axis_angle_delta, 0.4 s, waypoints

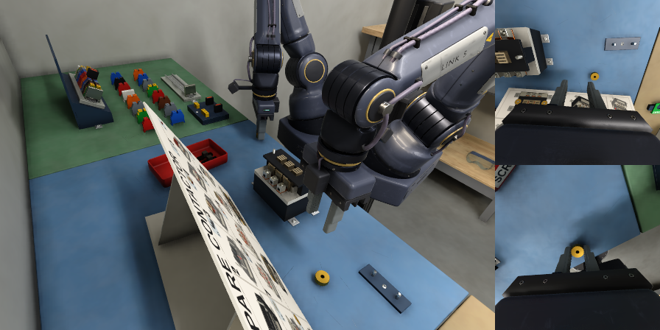R 279 -176 20, 0 0 -100, -59 -81 0, 23. L 500 191 114, 0 0 -100, 29 96 0, 38. Camera 834 342 479, -55 -56 -61, -74 67 5

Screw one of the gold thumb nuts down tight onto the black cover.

right position: 0.0 0.0 -0.1; gripper: 2.0
left position: 2.8 4.9 -5.4; rotation: 0.00 0.01 1.00 28.6
